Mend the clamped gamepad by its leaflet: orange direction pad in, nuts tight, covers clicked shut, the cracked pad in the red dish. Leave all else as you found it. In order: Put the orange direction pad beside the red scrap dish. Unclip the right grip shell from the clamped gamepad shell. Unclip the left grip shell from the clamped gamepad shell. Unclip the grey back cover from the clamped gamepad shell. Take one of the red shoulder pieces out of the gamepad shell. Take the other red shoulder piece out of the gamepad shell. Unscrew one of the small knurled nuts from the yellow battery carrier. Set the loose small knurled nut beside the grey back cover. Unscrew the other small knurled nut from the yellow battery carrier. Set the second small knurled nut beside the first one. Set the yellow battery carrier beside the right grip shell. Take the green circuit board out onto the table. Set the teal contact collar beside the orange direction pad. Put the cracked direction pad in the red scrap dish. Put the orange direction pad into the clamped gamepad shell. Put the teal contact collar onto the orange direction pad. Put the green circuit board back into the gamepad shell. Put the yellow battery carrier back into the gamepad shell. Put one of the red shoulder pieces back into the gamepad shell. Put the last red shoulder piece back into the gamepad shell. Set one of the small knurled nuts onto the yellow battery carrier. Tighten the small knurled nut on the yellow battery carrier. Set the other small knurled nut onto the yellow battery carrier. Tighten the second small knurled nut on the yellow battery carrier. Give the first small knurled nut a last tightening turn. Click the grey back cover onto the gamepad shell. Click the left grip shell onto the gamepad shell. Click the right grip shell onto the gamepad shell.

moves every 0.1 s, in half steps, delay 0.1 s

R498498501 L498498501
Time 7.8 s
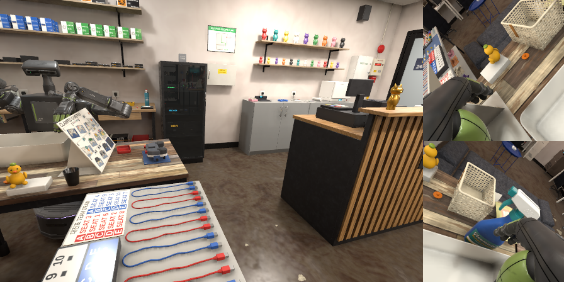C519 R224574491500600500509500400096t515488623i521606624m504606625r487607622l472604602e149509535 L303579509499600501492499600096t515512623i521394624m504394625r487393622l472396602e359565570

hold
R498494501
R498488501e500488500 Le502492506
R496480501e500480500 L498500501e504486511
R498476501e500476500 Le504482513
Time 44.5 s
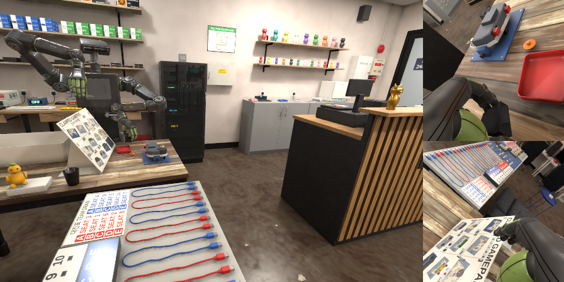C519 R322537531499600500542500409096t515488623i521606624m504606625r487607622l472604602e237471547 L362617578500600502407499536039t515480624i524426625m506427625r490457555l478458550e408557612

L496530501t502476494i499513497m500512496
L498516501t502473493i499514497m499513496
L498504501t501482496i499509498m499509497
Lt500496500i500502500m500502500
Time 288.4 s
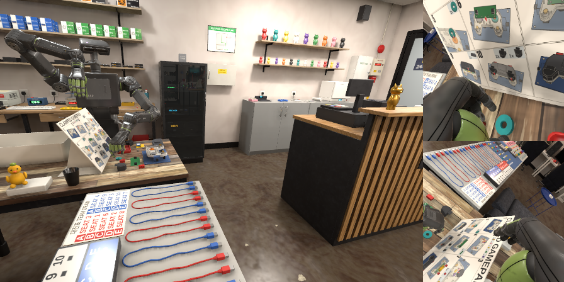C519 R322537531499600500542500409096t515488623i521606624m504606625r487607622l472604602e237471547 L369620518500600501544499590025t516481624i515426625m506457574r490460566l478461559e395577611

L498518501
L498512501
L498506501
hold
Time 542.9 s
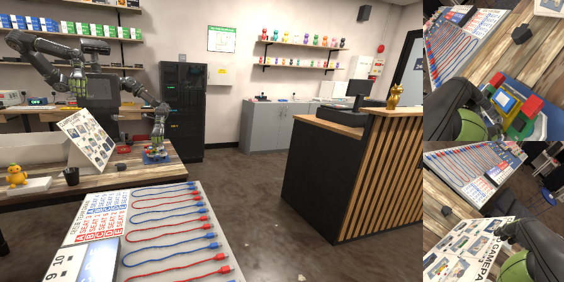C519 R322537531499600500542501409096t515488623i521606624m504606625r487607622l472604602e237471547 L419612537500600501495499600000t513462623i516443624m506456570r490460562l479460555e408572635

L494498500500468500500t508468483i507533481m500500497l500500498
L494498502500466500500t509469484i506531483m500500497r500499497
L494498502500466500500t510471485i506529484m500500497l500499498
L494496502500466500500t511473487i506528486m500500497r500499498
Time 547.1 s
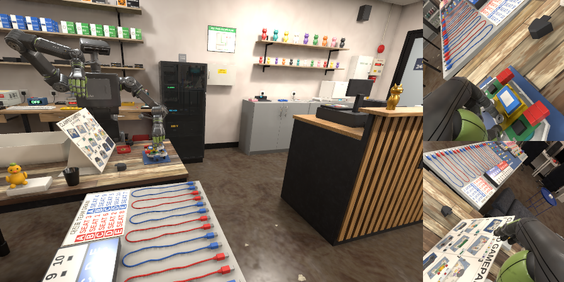C519 R322537532499600500542500409096t515488623i521606624m504606625r487607622l472604602e237471547 L420612537499600502486498599003t512465622i516438624m507457567r491460559l478460554e405576633

L491498499498576501500t503489497i501510497m500499499r499499499l501499499
L492498501498534501500t502487496i502512497m500500497r500500497l501499497
L494496502500482500500t502488496i502510497m500500497r500500497
L493498504500436500500t503488496i502510497m500500497r500499497l500500498e494522534
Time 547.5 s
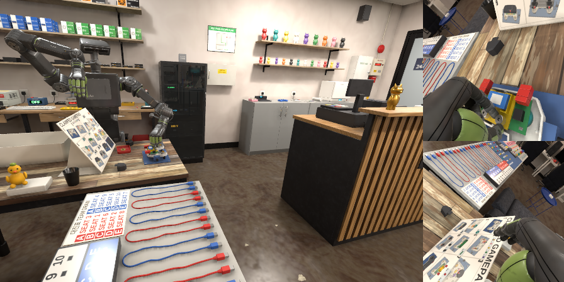C519 R322537531499600500542501409096t515488623i521606624m504606625r487607622l472604602e237471547 L419612537499600501536500593000t514463623i516440624m507456570r490459561l479460555e407571628

L493498504499410498500t503488496i501510497m500500497r500499497l500500498e489530535
L493496504499402498500t504488496m500500497l500499498e481532519
L492496503499400498500m500500497r500499497l500499498
L494496502499398498500i502511496
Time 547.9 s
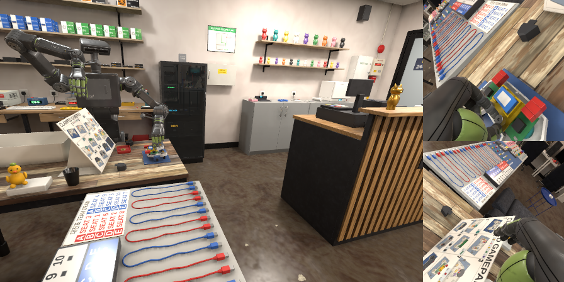C519 R322537532499600500542500409096t515488623i521606624m504606625r487607622l472604602e237471547 L419612537499600502480498598000t512461623i516441624m507456566r490459558l478460553e405577634

L494496502497414499500t504494498i501506498m500500499r500500499
L494494500497454499500t501501500i500499500m500500501r500501501l500501501
L496494499499506498500t501504501i500496501m500500502
L499496498500558500500t501505501i499496501r500500501
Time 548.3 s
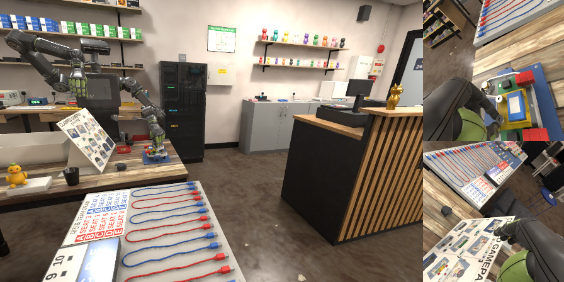C519 R322537531499600500542501409096t515488623i521606624m504606625r487607622l472604602e237471547 L419612538499600502431498572000t510459622i516442624m507456565r490459557l478459552e399582629

L502496499500590500500
L501498497498598501500i500498500
L499498496498598501500t500498500i500501500
L495498497498598501500
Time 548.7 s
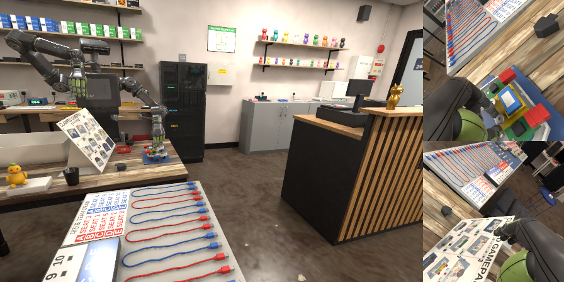C519 R322537531499600500542500409096t515488623i521606624m504606625r487607622l472604602e237471547 L420612537500600502480498598002t511464623i516439624m507456566r490459558l478460553e405576634

L490498497498586501500t504503501i500500501m499500508r500501508l501501507
L491498499498550501500t504501501
L492498503500504500500t504495499i501504499m500500504r500500504l501500504
L495498504502454499500t503487496i501510496m500500497r500499498l501499498e494518525
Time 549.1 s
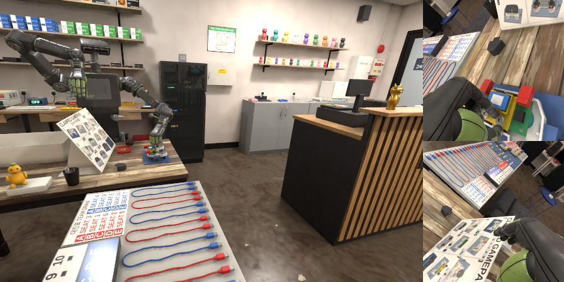C519 R322537531499600500542501409096t515488623i521606624m504606625r487607622l472604602e237471547 L419612536500600500536500593002t513465624i516440625m506457572r490460564l479461558e408571628

L495498504502418499500t503486495i502512495m500500497r500500497e479540530
L495498504500404500500t504486496m500500497r500500497
L493496504499400498500m500500497r500500497l500500498
L492496503499396498500t507489497l500500498
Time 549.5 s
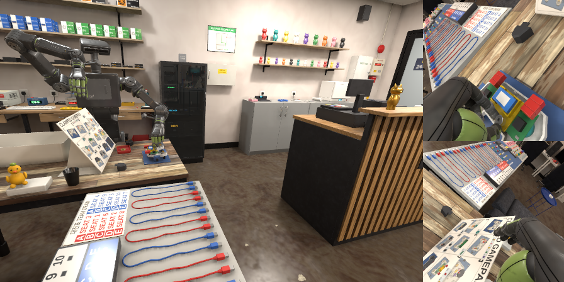C519 R322537531499600500542500409096t515488623i521606624m504606625r487607622l472604602e237471547 L419612537499600502488498599000t511461623i516442624m506456570r490460562l479460556e405577633

L492494503497402499500t506492498i501508498
L494494502497438499500t503498499i500503499m500500501r500500501l500500501
L494494500t500503500i500498500m500500502
L496494499t500505500i500496500
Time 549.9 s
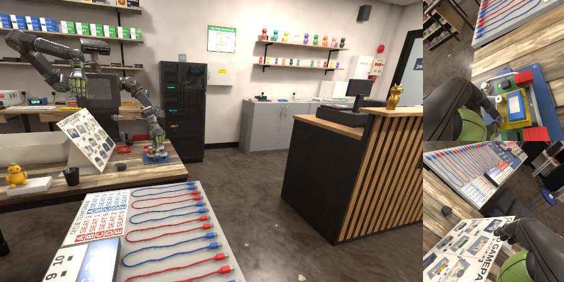C519 R322537531499600500542500409096t515488623i521606624m504606625r487607622l472604602e237471547 L419612538499600502432498573000t510458622i516442624m506457568r490460560l479460555e398583629

Li500497500
hold
Lt501501501
Lt501501501i500503500
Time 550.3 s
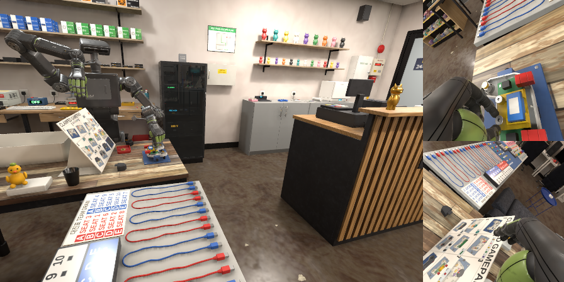C519 R322537531499600500542500409096t515488623i521606624m504606625r487607622l472604602e237471547 L419612538499600502431498572001t510463622i516439624m506456569r490460561l479460556e398583629

hold
L498496501t502500500
Lt501500500
hold
Lt500499500
hold
Lt500499499i500502499
L498488501t501499499
L498476501
L498472501
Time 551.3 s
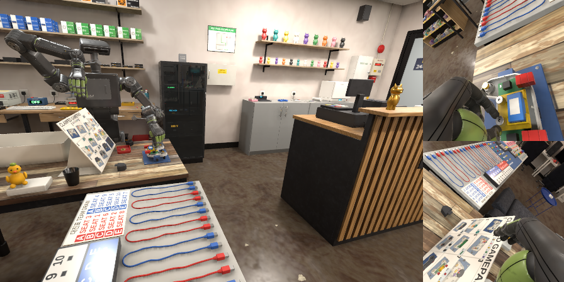C519 R322537531499600500542500409096t515488623i521606624m504606625r487607622l472604602e237471547 L419611538499600501431498572001t510464623i516441624m506456569r490460561l479460556e398583629

L498482501t501504501i499498501m500500502r500500502l500500501
L498492501500502500500t502517502i499484502l500500502
L496494499500504500500t503529502i499472502m500500502l501501503
L497494499500504500500t503538501i499463501m500500502r500500502
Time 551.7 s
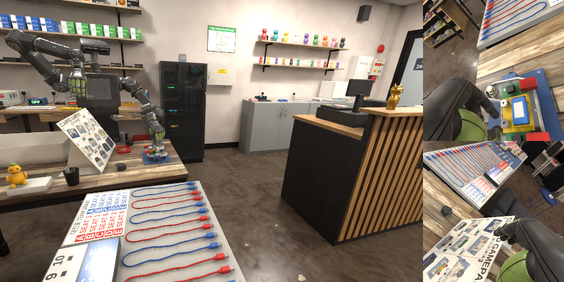C519 R322537531499600500542500409096t515488623i521606624m504606625r487607622l472604602e237471547 L419608538499600501431498573006t512468623i516438624m506457571r490460563l478460557e399582628

L497496499500504500500t502534499i500468499m500500503r500500502l500500501
L497496499t501522498i500480498r500500502l500500501
L497496499500504500500
L496496499
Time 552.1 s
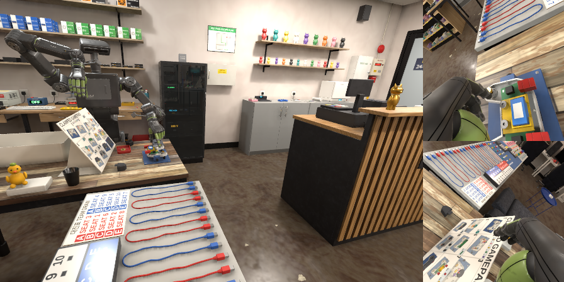C519 R322537531499600500542500409096t515488623i521606624m504606625r487607622l472604602e237471547 L419607537499600501433498574068t515509624i515397625m506457574r490460565l479461559e399581628

L497496499499504498500
Li500498499
L497496499500504500500
hold
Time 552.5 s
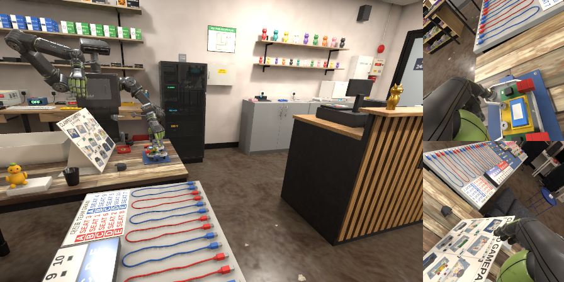C519 R322537531499600500542500409096t515488623i521606624m504606625r487607622l472604602e237471547 L418607537500600501435499576071t515512623i515397624m506457574r490460566l479461559e399581628

L497496499500504500500i500497499
hold
L497498499500504500500
L496498499500504500500
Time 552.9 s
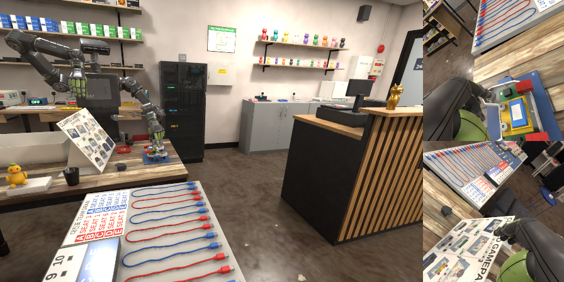C519 R322537531499600500542500409096t515488623i521606624m504606625r487607622l472604602e237471547 L418607536499600501437498578071t515512623i515397625m506457574r490460566l479461559e400581627

L496496499500504500500
L497496499500504500500
L497496499499504498500
L497496499499504498500
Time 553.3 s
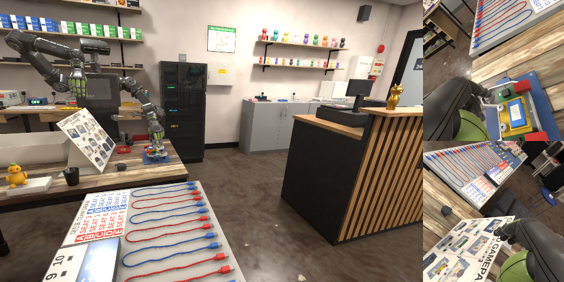C519 R322537531499600500542500409096t515488623i521606624m504606625r487607622l472604602e237471547 L418607536499600502440498580071t515512623i515396624m506457574r490460566l479461559e400581627

L497498499
L497498499500504500500
L495496497
L497496499500504500500
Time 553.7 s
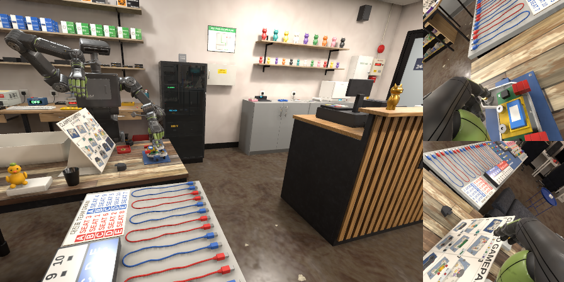C519 R322537531499600500542500409096t515488623i521606624m504606625r487607622l472604602e237471547 L418607535500600501442499581071t515512623i515396624m506457574r490460566l479461559e400581627

L497498499
L497498499500504500500
L496496499500504500500
L497496499500504500500
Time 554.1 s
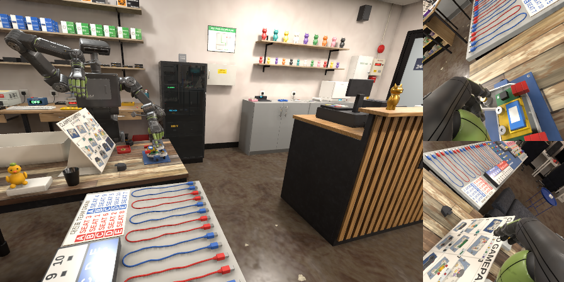C519 R322537531499600500542500409096t515488623i521606624m504606625r487607622l472604602e237471547 L418607535500600501444499583071t515512623i515396624m506457574r490460566l479461559e400580627

L497498499
L497498499500502500500
L496498499500504500500
L496498499500504500500
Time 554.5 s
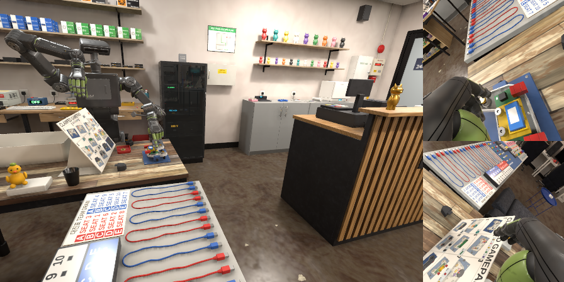C519 R322537531499600500542500409096t515488623i521606624m504606625r487607622l472604602e237471547 L417607534499600502446498584071t515512623i515396624m506457574r490460566l479461559e400580627

L497498499500504500500
L497496499500504500500
L497496499500504500500
L497498499500504500500
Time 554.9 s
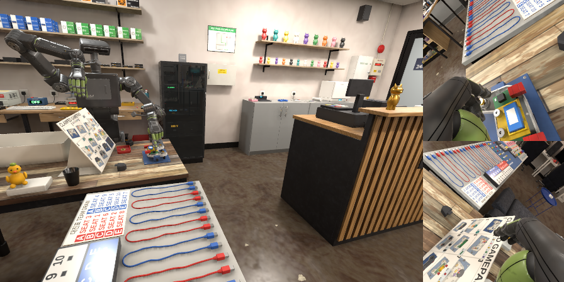C519 R322537531499600500542500409096t515488623i521606624m504606625r487607622l472604602e237471547 L417607534499600502449498586071t515512623i515396624m506457574r490460566l479461559e400580627

L497498499500504500500
hold
L496496499499504498500
hold
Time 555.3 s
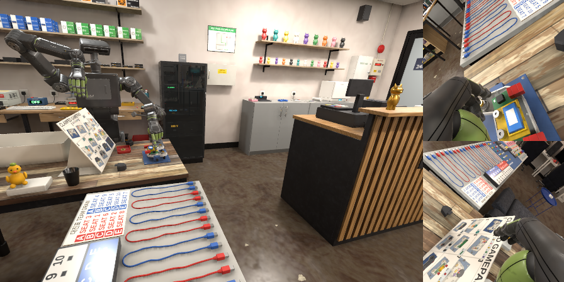C519 R322537531499600500542500409096t515488623i521606624m504606625r487607622l472604602e237471547 L417607533499600502451498587071t515512623i515396624m506457574r490460566l479461559e401580627

L497498499500504500500
L497498497500504500500
L497496497500504500500
L496498499500504500500
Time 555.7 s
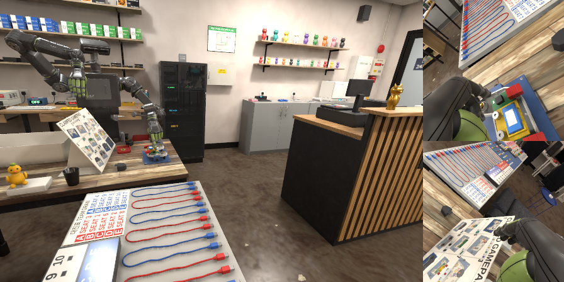C519 R322537531499600500542500409096t515488623i521606624m504606625r487607622l472604602e237471547 L417607533500600502454498589071t515512623i515396624m506457574r490460566l479461559e401579626

L497498499500504500500
hold
L497496499500504500500
L496498499
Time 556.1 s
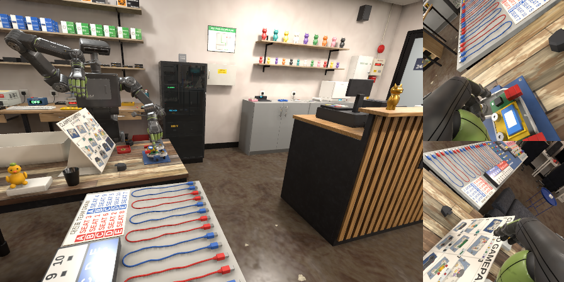C519 R322537531499600500542500409096t515488623i521606624m504606625r487607622l472604602e237471547 L417607532500600502456498590071t515512623i515396624m506457574r490460566l479461559e401579626

L497498499500504500500
hold
L497496499500504500500
hold
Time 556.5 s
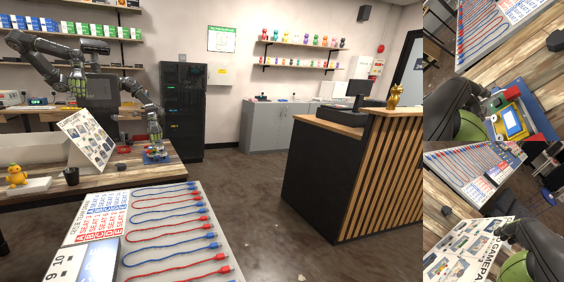C519 R322537531499600500542500409096t515488623i521606624m504606625r487607622l472604602e237471547 L416607532499600502459498591071t515512623i515396624m506457574r490460566l479461559e401579626

hold
L496498501
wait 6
L498498501
hold
hold
hold
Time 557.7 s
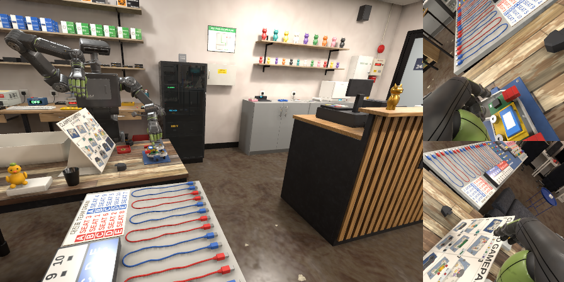C519 R322537531499600500542500409096t515488623i521606624m504606625r487607622l472604602e237471547 L416607532499600502460498592071t515512623i515396624m506457574r490460566l479461559e401579626

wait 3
L497506499497500499500
L497514497
L497516497
L499516498
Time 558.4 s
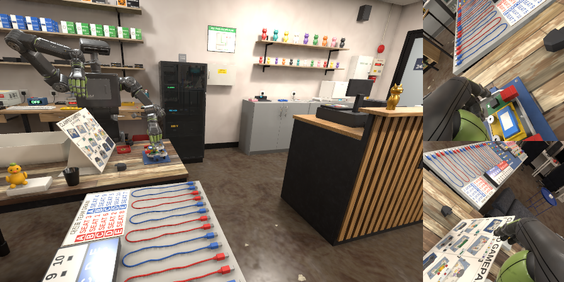C519 R322537531499600500542500409096t515488623i521606624m504606625r487607622l472604602e237471547 L416609531500600501460499592071t515512623i515396624m506457574r490460566l479461559e400580626

L498516501
L496516501
L498510501
L498506501t500495501i500505501
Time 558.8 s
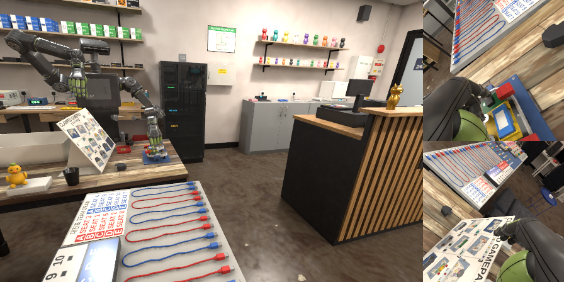C519 R322537531499600500542500409096t515488623i521606624m504606625r487607622l472604602e237471547 L416613531500600501460499592072t515513623i515396624m506457574r490460566l479461559e399581626

L497502503t500490503
L497500505t500482504i500512503m500500497r500500498l500500498
Lt501474505i501519504r500500497
Lt501473504i501521504m500500497l501500497
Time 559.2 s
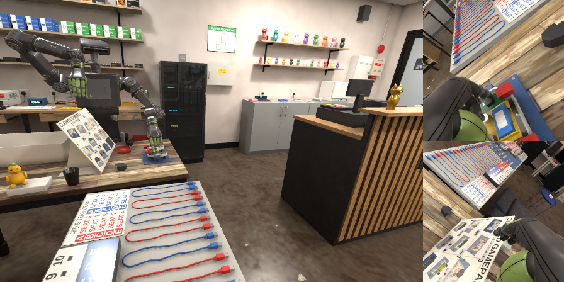C519 R322537531499600500542500409096t515488623i521606624m504606625r487607622l472604602e237471547 L416613531500600501460499591070t515511623i515397625m506456573r491460565l479461559e399581627

Lm500500497r500500497
Lm500500497r500500497l501499497
Li500520504m500500497
Lm500500497r499500497l500500498
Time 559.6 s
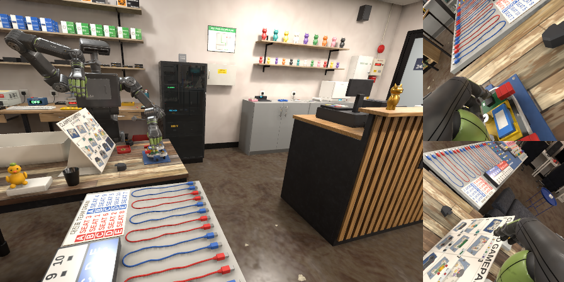C519 R322537531499600500542500409096t515488623i521606624m504606625r487607622l472604602e237471547 L416613531500600500460500591069t515511623i515398625m506456569r491460561l479460555e399581627

Lm500500497l500500498
Lm500500497r500499497l500500498
L497504505502504499500
L497504505500506500500m500499497r500499498l500499498
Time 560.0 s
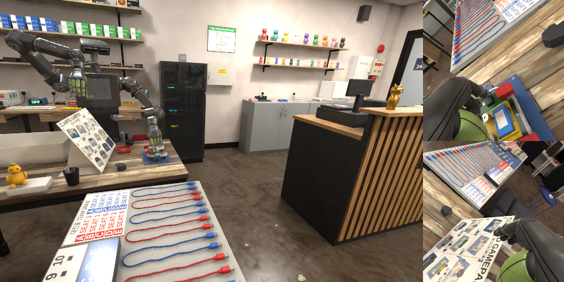C519 R322537531499600500542500409096t515488623i521606624m504606625r487607622l472604602e237471547 L416613531500600501460500592069t515510624i515398625m506456565r490459558l479460553e399581627

L497502505501506502500
L497504505503506501500
L497504505502506499500t498476503r499498499l500499499
L497504505
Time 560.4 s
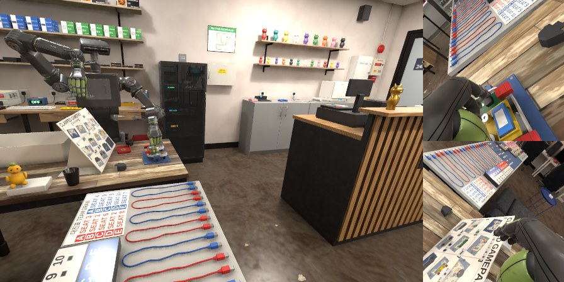C519 R322537531499600500542500409096t515488623i521606624m504606625r487607622l472604602e237471547 L416613531500600501464499593069t517510624i514397624m506455563r490459556l478459551e400580627

hold
Lt495476503
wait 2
L497504505500504500500t494471503i503527504
L497502505500508500500t494470503i503529504
L499502504502510499500i504529504
L499500504500510500500t493471503
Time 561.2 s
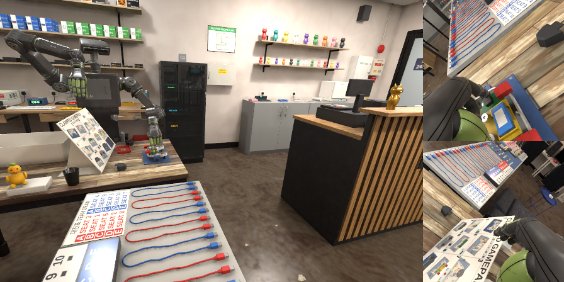C519 R322537531499600500542500409096t515488623i521606624m504606625r487607622l472604602e237471547 L416613531500600501466499594068t517509624i513397624m506455563r490457556l478458551e400580628

L499500504500510500500t491471502
L499500504500510500500
Lt488471502
hold
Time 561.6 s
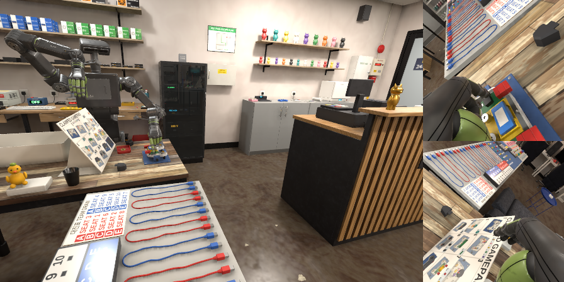C519 R322537531499600500542500409096t515488623i521606624m504606625r487607622l472604602e237471547 L416613532499600501469498595068t520508624i513396624m506455563r490457556l478458551e401580628

Lt485472502i505530505
hold
Lt489479502i505522504
L497500503499502498500t496493501i502507502
L496500501499496498500t501501500i500499500
L496500499499492498500t500503499i499497499
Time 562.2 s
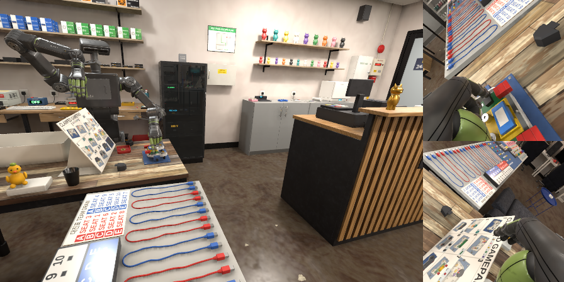C519 R322537531499600500542500409096t515488623i521606624m504606625r487607622l472604602e237471547 L416613532499600501468499595068t520509624i514396624m506455563r490457556l478458551e401580628

L497496499498492501500t501504499i500497499
L497490499498494501500i500498499
L497482499
L498474501t498500500i501500500m500501505r500501502l500501501
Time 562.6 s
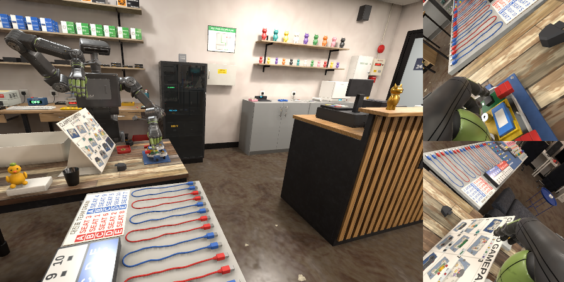C519 R322537531499600500542500409096t515488623i521606624m504606625r487607622l472604602e237471547 L416613531499600501462499592074t520513623i514393623m506455563r490457556l478458551e400580627

L499472503t496499500i501499500m500500506r500502506l501502505
L498480501m500500506r500501505l500501504
Li501499500m500500506r500501503l500501503
Lt499500500m500501505r501502504l501502503
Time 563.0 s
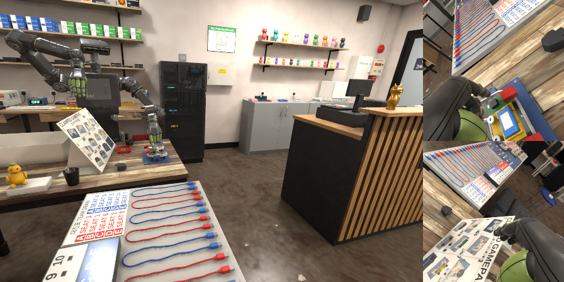C519 R322537531499600500542500409096t515488623i521606624m504606625r487607622l472604602e237471547 L416608531499600501462499592072t517512623i515394624m506456568r490459560l478460554e401579626

Lt499500500l501502503
Lt499489502i500506502m500500502r500500505l501500504
L499494503500504500500t499483502i500512502
L499492504500506500500i500512501
